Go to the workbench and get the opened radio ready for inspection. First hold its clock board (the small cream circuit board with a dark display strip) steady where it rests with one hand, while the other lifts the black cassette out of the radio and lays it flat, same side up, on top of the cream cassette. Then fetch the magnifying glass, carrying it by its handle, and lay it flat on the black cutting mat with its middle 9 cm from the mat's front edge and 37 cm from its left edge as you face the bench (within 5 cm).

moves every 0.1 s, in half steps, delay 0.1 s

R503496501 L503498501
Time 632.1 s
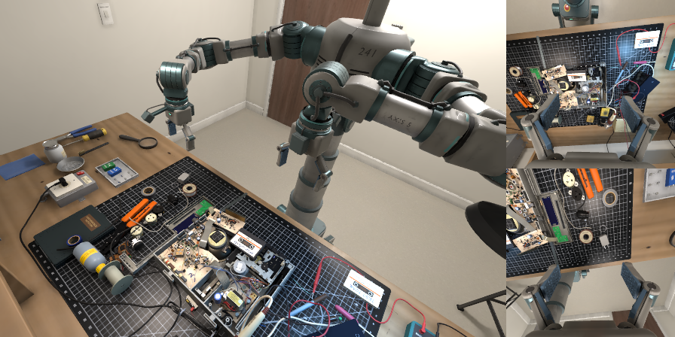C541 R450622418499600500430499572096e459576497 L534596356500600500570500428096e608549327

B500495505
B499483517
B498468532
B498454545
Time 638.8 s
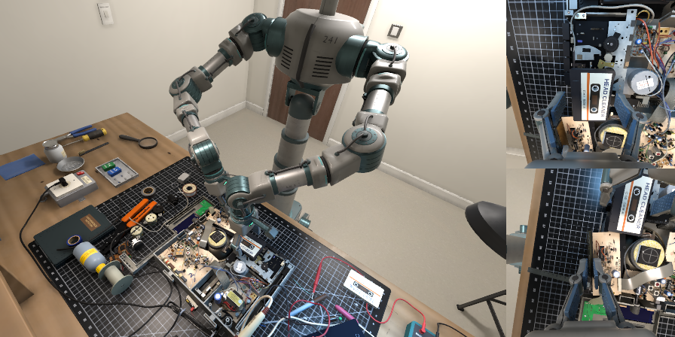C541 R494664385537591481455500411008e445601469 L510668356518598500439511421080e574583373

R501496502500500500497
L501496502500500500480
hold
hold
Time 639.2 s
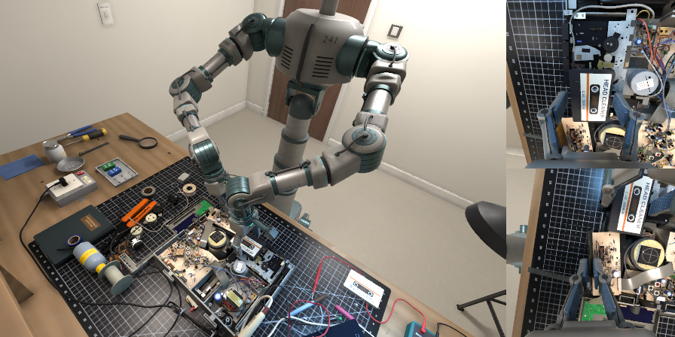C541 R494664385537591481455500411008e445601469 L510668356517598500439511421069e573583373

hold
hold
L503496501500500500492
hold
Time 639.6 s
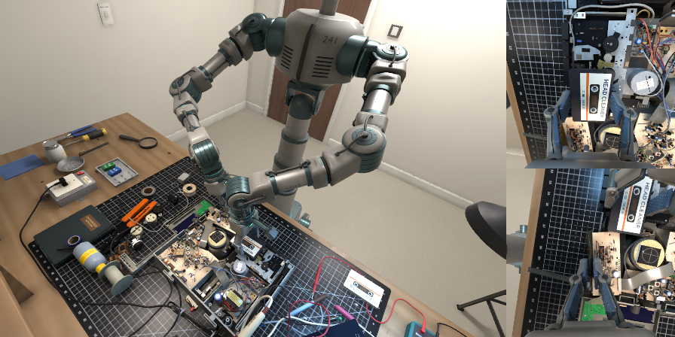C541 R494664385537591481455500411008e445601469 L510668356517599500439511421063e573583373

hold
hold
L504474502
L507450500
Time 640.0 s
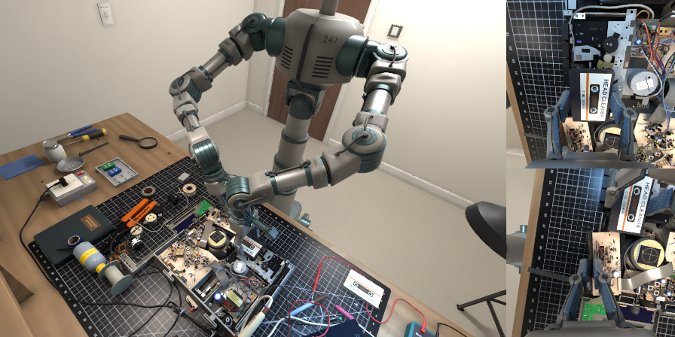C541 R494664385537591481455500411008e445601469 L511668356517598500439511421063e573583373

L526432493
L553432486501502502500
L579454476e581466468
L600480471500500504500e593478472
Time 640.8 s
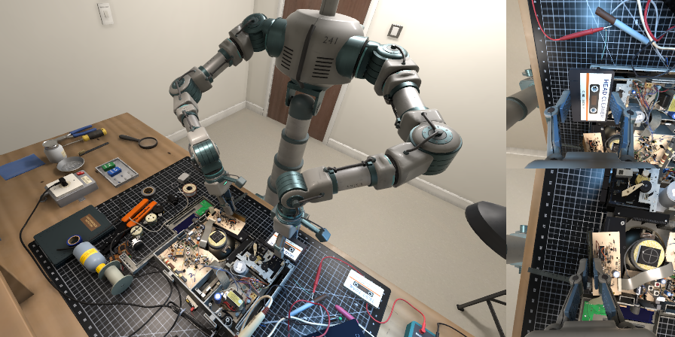C541 R494664385537591481455500411008e445601469 L540654347513599499438507422063e604572363

L604500470
L601502470500500504500
L601506470e579490517
L600510471499500503500e574490520
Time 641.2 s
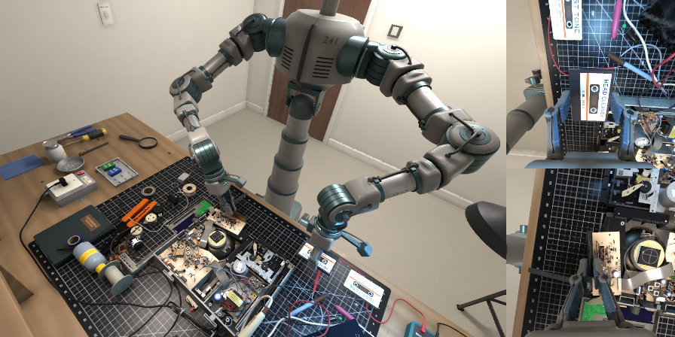C541 R494664385537591481455500411008e445601469 L560655341510600500438506422063e625571365

L598518472498500504500e565494521
R499498503 L596526473499500503500
L590530474499500503500
L581534475498500504500
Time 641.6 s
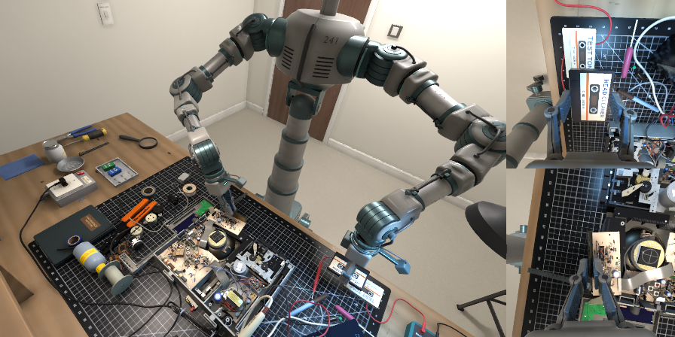C541 R494664385537591481455500411008e445601469 L584660333507600500438504422063e640569370

L565538480498500504500
L548536486
L529532494
L512528500500500500500
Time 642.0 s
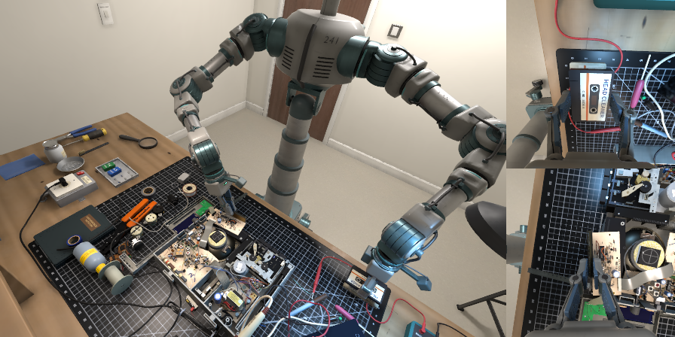C541 R494664385537591481455500411008e445601469 L597669329505600499437502422063e647571373

L501516502
L499504503
hold
hold
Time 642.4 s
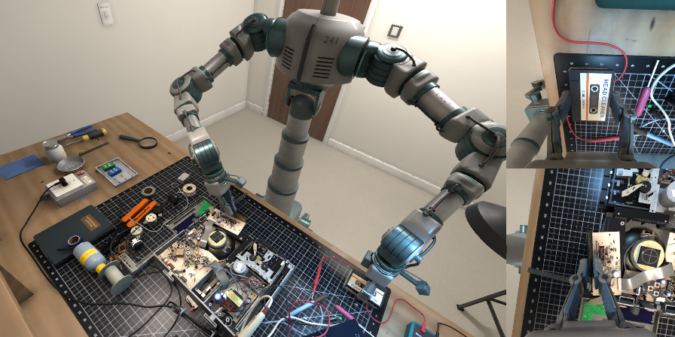C541 R494664385537591481455500411008e445601469 L598673329505600499437502422063e646573373

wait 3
L498494504
hold
L497496502
hold
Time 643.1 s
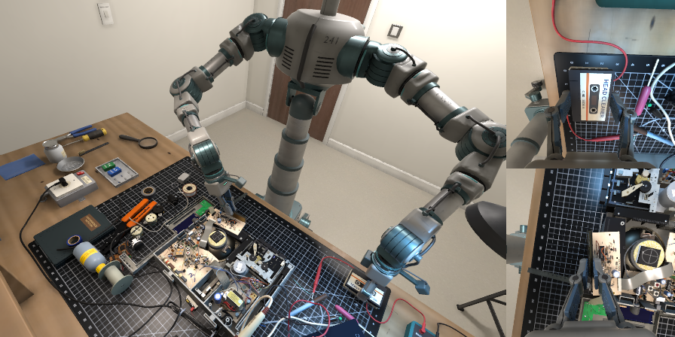C541 R494664385537591481455500411008e445601469 L598672329505600499437502422063e646573373

hold
L501500509
L502504511498500501500
L501504509
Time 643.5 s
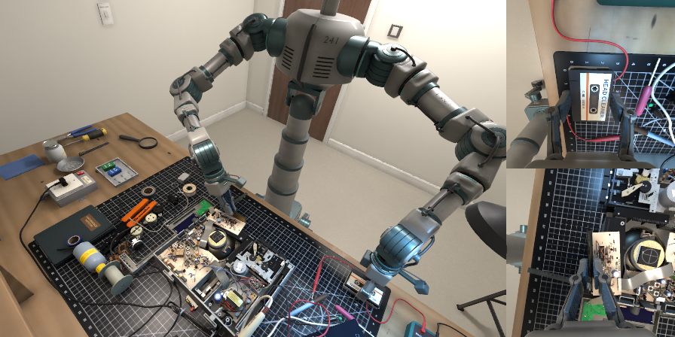C541 R494664385537591481455500411008e445601469 L597673330504600499437502422063e646574373

L500504504500500500517
hold
hold
L499496503
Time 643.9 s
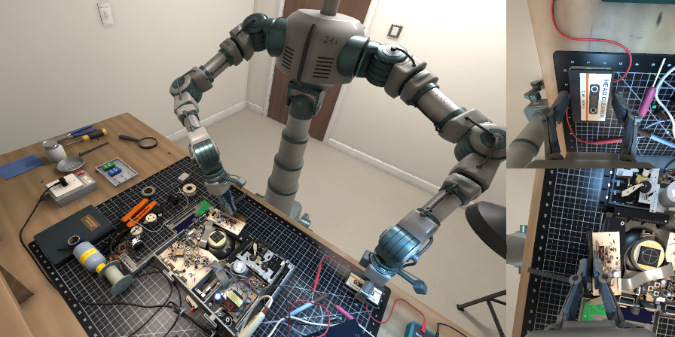C541 R494664385537591481455500411008e445601469 L598675330504600499437502422079e646574374

hold
hold
R503496501500500500522 L499478503500500500503
R504492500500500500523 L500458504500500500506
R499472503 L507440512
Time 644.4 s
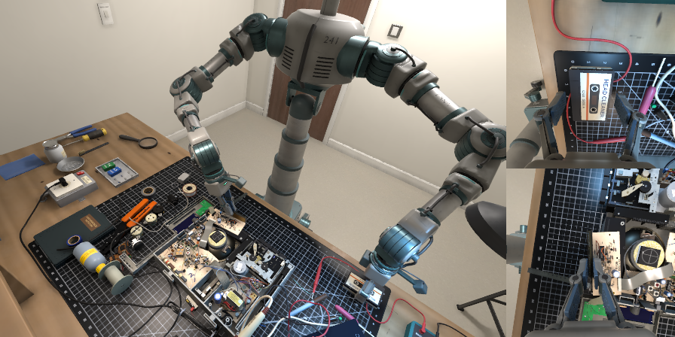C541 R494664385537591481455500411010e445601469 L598673330504600499437502422080e647574374

R489450509500500500509e481474500 L517432523500500500503
R474426519 L525436532
R460416530501498502500 L526446538500500500503
R442428546502496503500 L526460538
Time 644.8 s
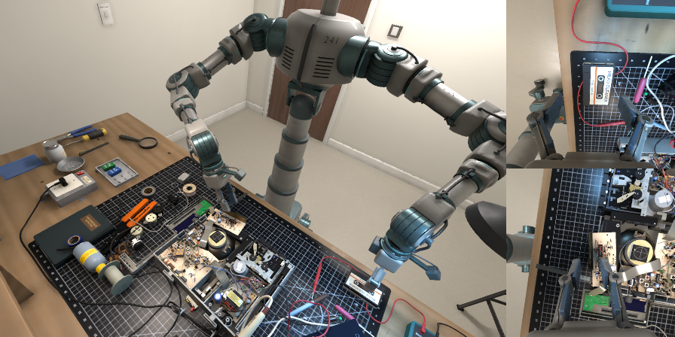C541 R492655386537591481455500411033e441597470 L601660334504600498438501422090e655567378

R427452560502496503503 L524470535500500500503
R417476571503496505500 L520478528
R415490575504494507500 L514484522
R413498576503494508500 L506490513
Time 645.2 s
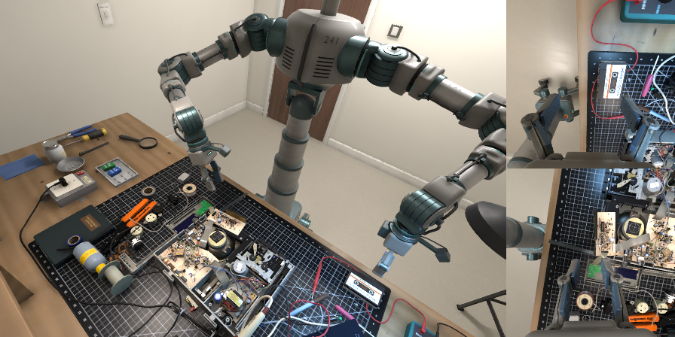C541 R477644397534593483457499410036e432589482 L606654341504600498437501422096e663564383

R415500575503494508503 L501494506
R415500575504494507500
R415498575504496507500e480466567
R416498576503496508500 Le494498494
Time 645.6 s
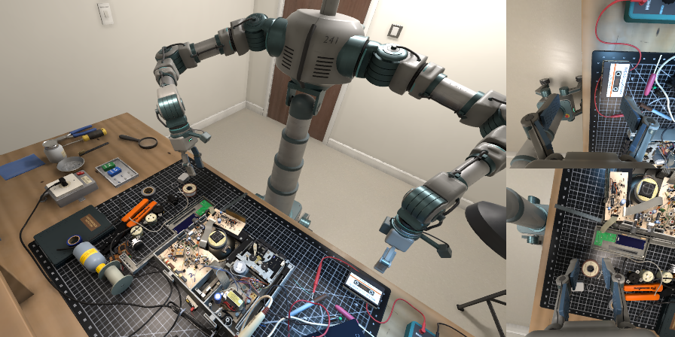C541 R459644413529595486461499408039e426584498 L607653342504600498437501422096e664563384

R416498576503494508503
R415498575503494508500
R415500575504496507500
R416498574504496507500
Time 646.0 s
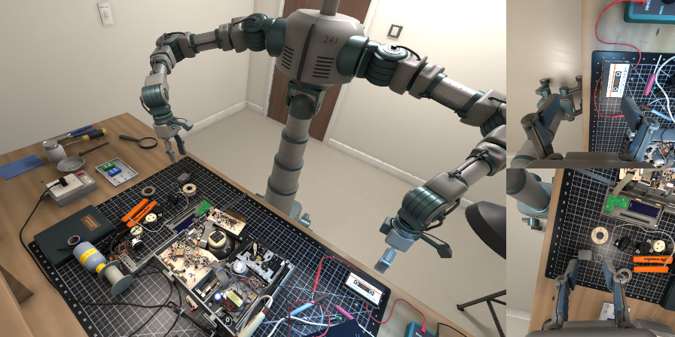C541 R443644427525596489464498407042e424577514 L607653342504600498438501422096e664563384

R416498574503494508503
R416498574503494508500
R416498576504496510500
R415498575504496510500
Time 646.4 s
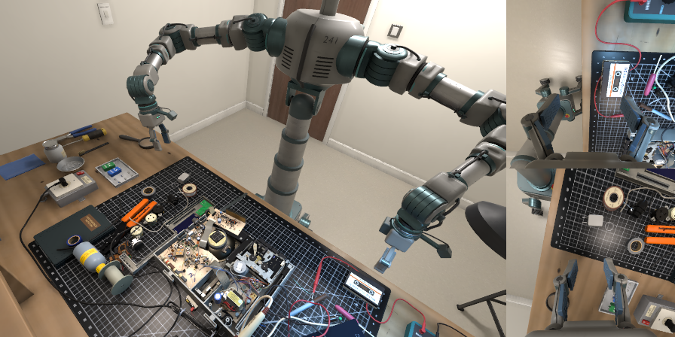C541 R422644445520598492468499405045e424571526 L607653342504600498437501422096e664563384

R416498574503496508504
R418500573503496508500
R416502574504494510500
R418510573504494510500
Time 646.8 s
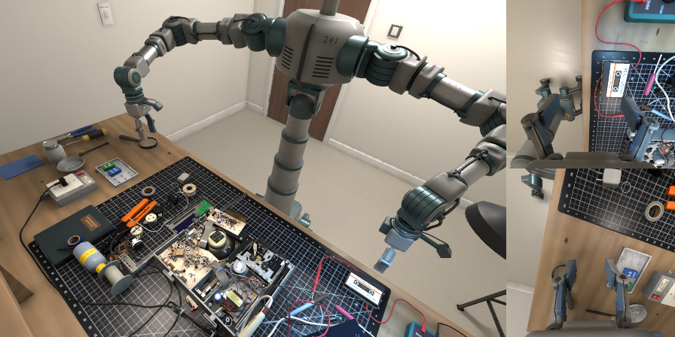C541 R404644460514599494471499404049e425566534 L607653342504600498437501422096e664563384

R420520572503496508500
R423532569503496508500
R425542568504496510504
R429550564504496510500
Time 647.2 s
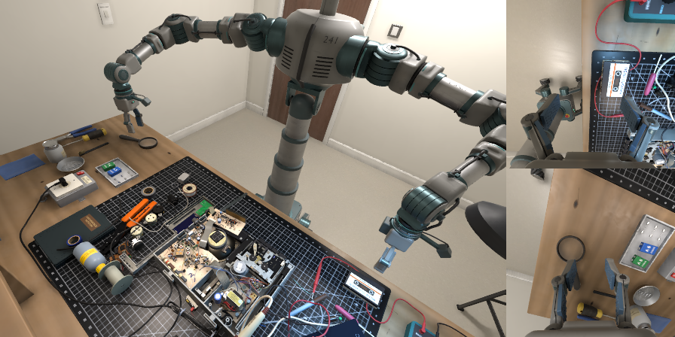C541 R386649476509600497475499403049e426565536 L607653342504600498437501422096e664563384

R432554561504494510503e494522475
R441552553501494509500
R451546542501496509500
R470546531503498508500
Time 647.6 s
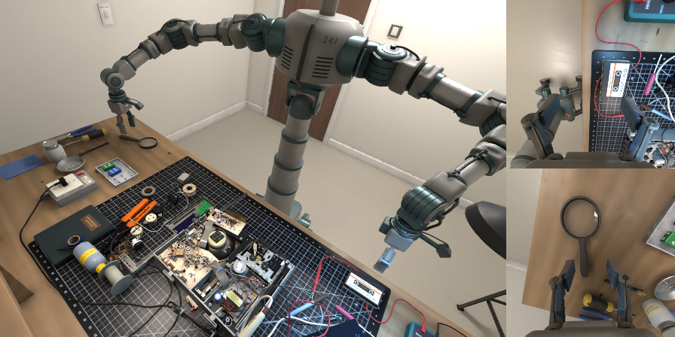C541 R371660488504600499479500402054e426570533 L606653342504600498437501422096e664563384

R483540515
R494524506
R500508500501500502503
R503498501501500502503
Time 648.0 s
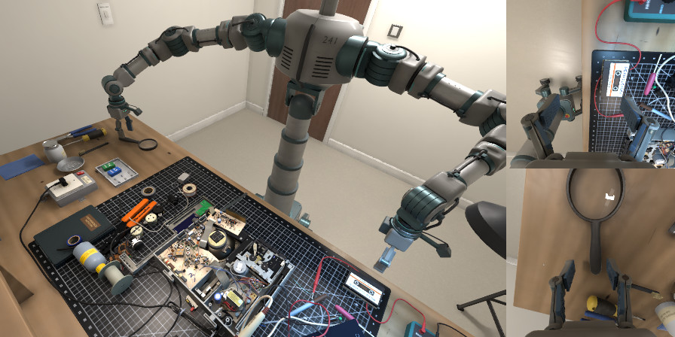C541 R365669493501600500480500402054e426575528 L606653342504600498437501422096e664563384

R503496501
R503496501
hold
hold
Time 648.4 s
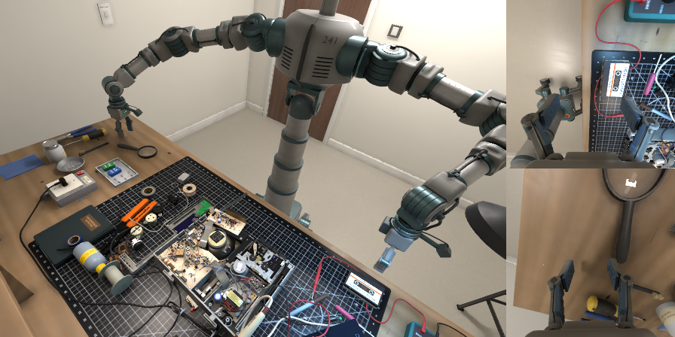C541 R365669493500600500480500402057e426575528 L606653342504600498437501422096e664563384

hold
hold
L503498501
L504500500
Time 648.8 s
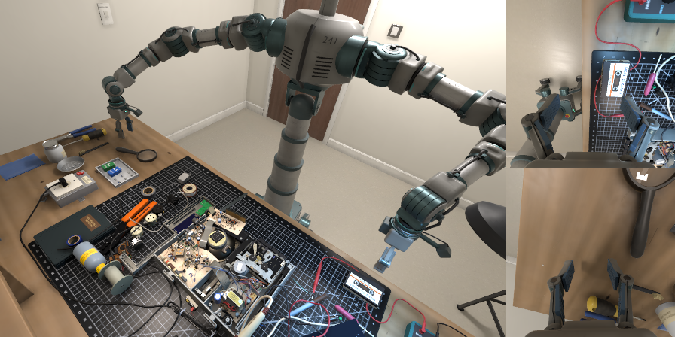C541 R366669493500600500480500402057e426575528 L606653342504600498437501422096e664563384

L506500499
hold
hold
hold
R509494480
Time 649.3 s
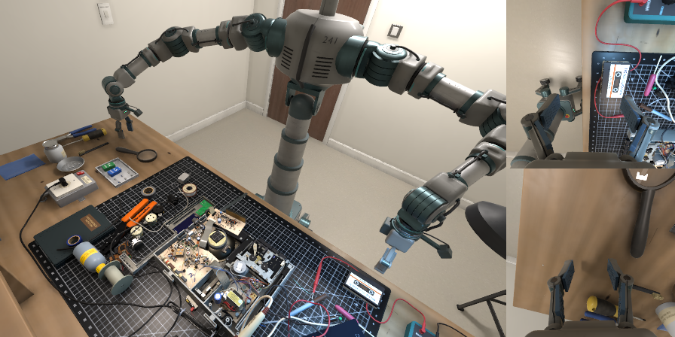C541 R366669493500600500480500402057e426575528 L607653342504600498437501422096e664563384

R515490455
R521488432
R524486421
R525488423
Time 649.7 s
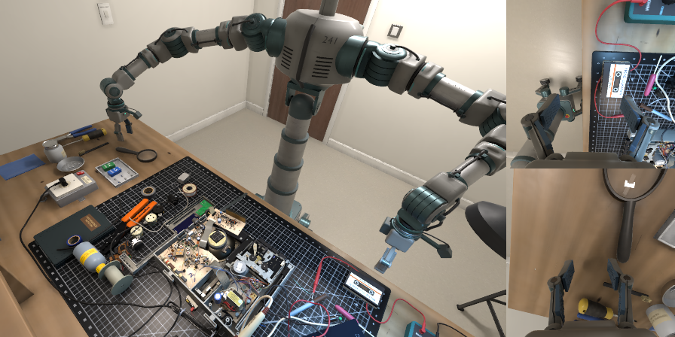C541 R367668487500600500480500402057e425576526 L607653342504600498437501422096e664563384

R521490435
R515500453
R511510472
R507510489
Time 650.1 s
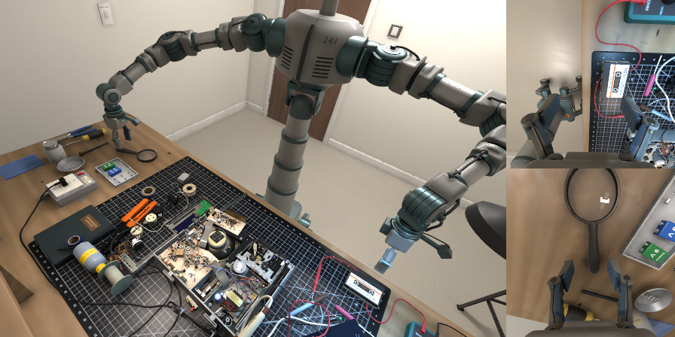C541 R372667470500600500480501402057e424578519 L607653342504600498437501422096e664563384

R503502498
R503498501
hold
hold
hold
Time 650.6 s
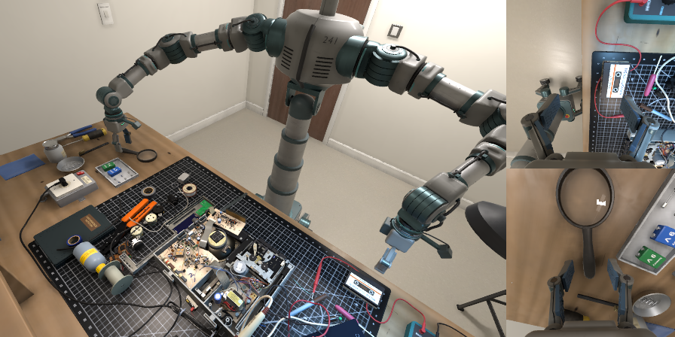C541 R373669468500600500480500402057e425579518 L607653342504600498437501422096e664563384

R499514506498500501494
R496532509498500501489
R500534507
R500524504 L501498502
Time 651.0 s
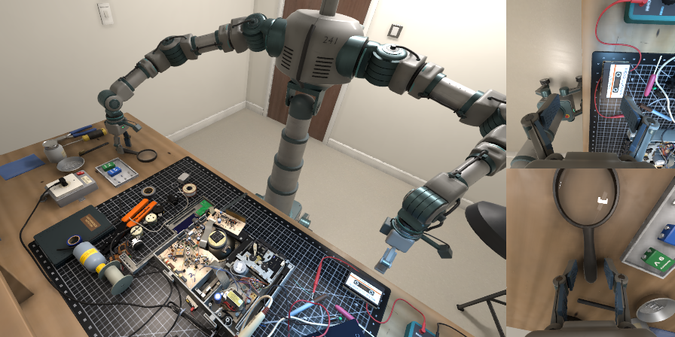C541 R372674469500600500480500402046e425581517 L607653342504600498437501422096e664563384

R501512502
hold
hold
R503498501500500500469
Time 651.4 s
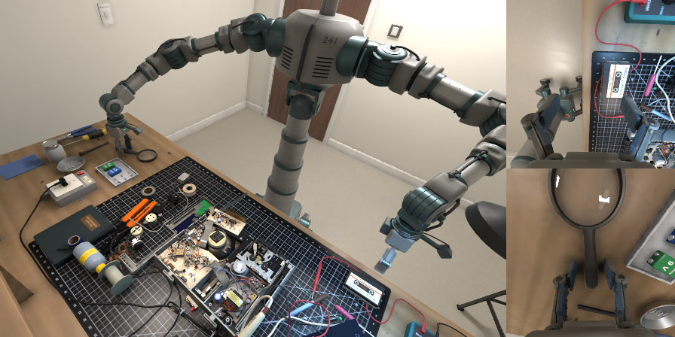C541 R372676469500600500480500402046e426583515 L607653342504600498437501422096e664563384

hold
hold
hold
hold
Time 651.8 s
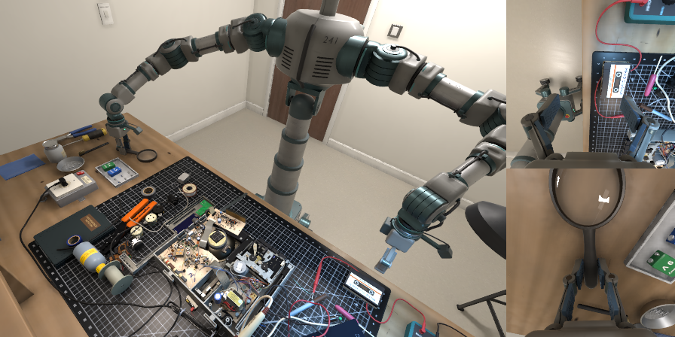C541 R372676470500600500480500402024e426583515 L607653342504600498437501422096e664563384

hold
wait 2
R503474501
R506444499
R512412497500502500500
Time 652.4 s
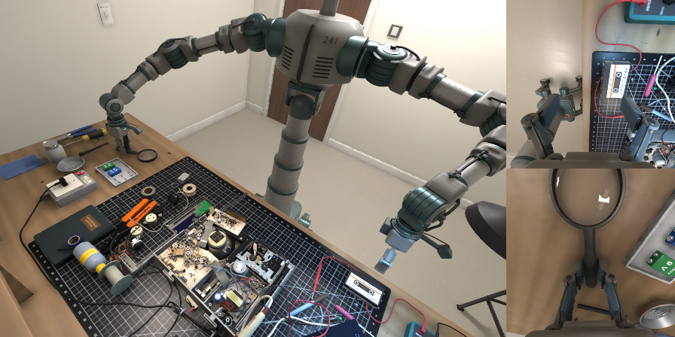C541 R372675469500600500480500402023e425582516 L607653342504600498437501422096e664563384

R525400491
R549414476499504498500e496456531
R577442461501506497500e498468520
R593470453501508497500
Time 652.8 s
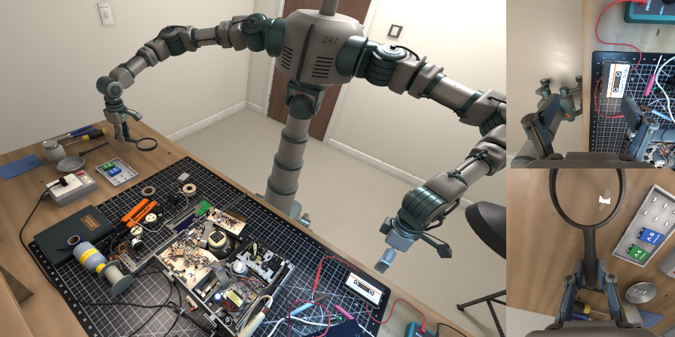C541 R378657467499600499478499402023e424572525 L607653342504600498437501422096e664563384

R600488449501508497500
R602494448501508497500
R604496447499508498500
R603496450499508498500
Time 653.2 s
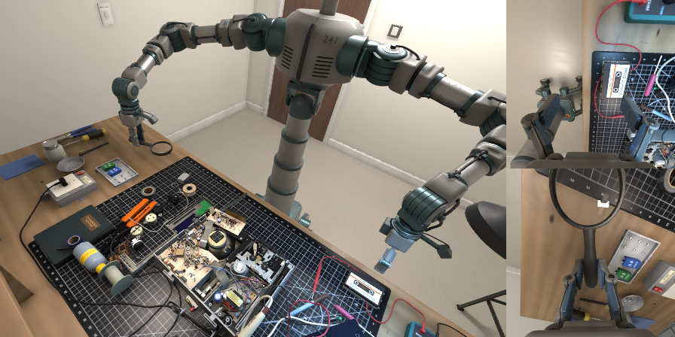C541 R398653456500600500473500404023e424571526 L607653342504600498437501422096e664563384

R603496450502508499500
R600496449502508499500
R601496446499508498500e497522454
R602496448499508498500e499522449
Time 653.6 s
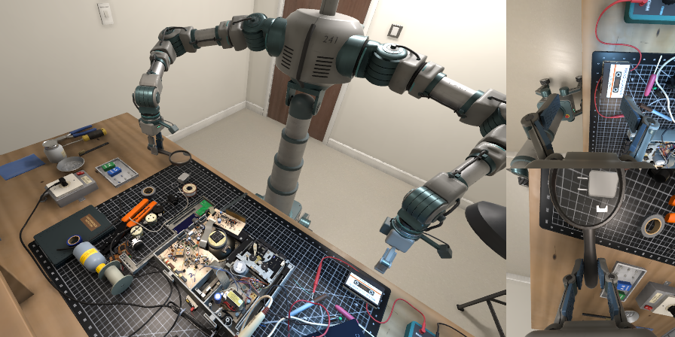C541 R420653445499600501467500406023e424575521 L607653342504600498437501422096e664563384

R601496451499506498500
R600496449499506498500
R601498451501508497500
R601498451501508497500
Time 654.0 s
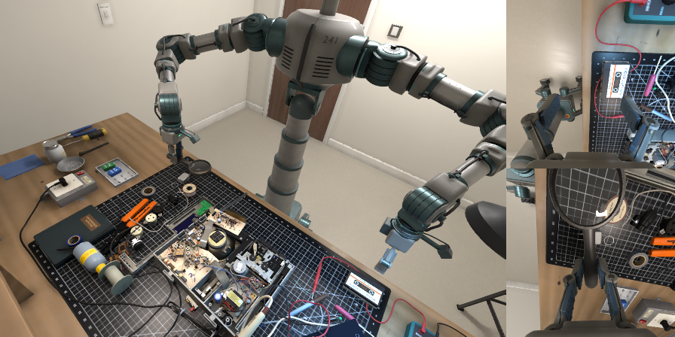C541 R439653435499600500462500407023e424580509 L607653342504600498437501422096e664563384

R599498450499508498500
R600496449499508498500
R601496451499506498500
R599496450499506498500
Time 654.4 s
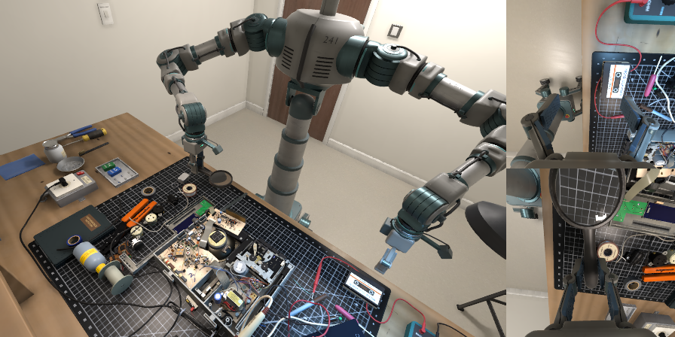C541 R463654422500600500456500410023e429588493 L607653342504600498437501422096e664563384

R599496450499508498500e542526412
R599496450500508500500e546522412
R599496450500508500500
R598496453499508498500
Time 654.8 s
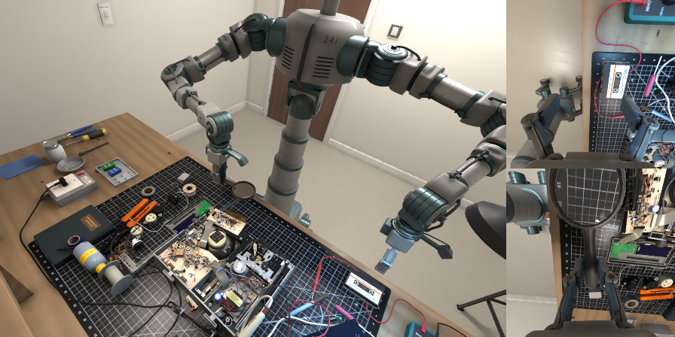C541 R485653411500600500451500413023e438595475 L607653342504600498437501422096e664563384

R598496453497508499500
R599498450497506499500
R597500448499508498500
R590512444499508498500
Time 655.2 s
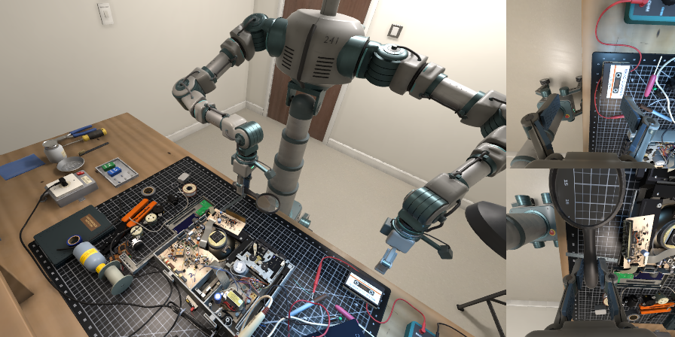C541 R506654400500600500446500416023e452599458 L607653342504600498437501422096e664563384

R580526440497508499500
R560544441497508499500
R539556445496506498500
R517560456496504498500
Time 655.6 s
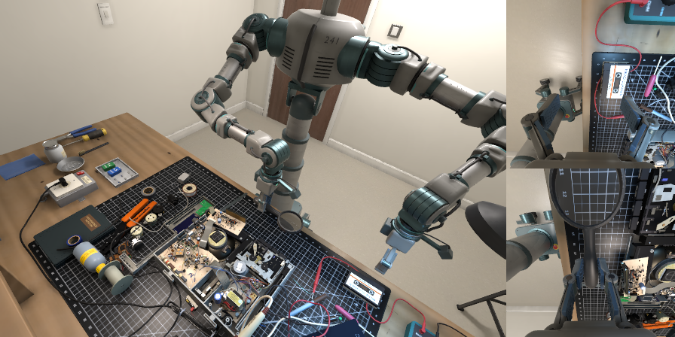C541 R524660386499600501441500420023e470602445 L607653342504600498437501422096e664563384

R501556468
R494544483
R491532494
R492516498
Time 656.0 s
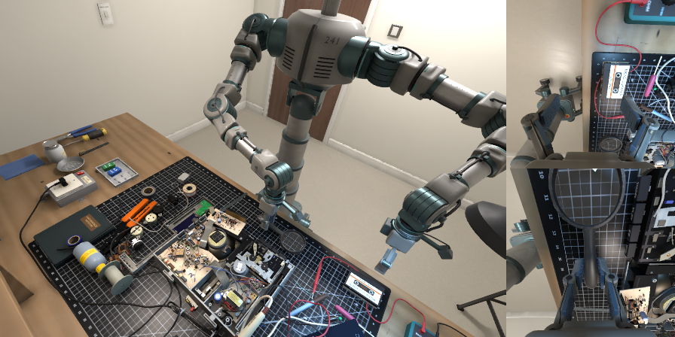C541 R526672378500600500439500421023e480605443 L607653342504600498437501422096e664563384

R496504500
hold
hold
hold
R498496504500502500500
